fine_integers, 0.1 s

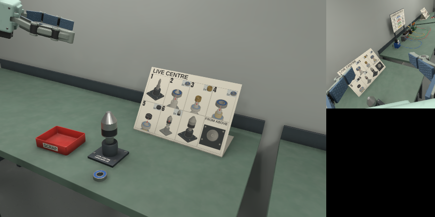R 424 127 486, 69 -68 -26, -71 -71 -5, 138. Base. Camera -59 -362 582, 82 40 -41, 46 -89 5
42374,12735,48555,20127,-8783,15824,13800,0,0,0

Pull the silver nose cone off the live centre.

43183,12892,47556,20605,-8525,15555,13800,-4,-16,0
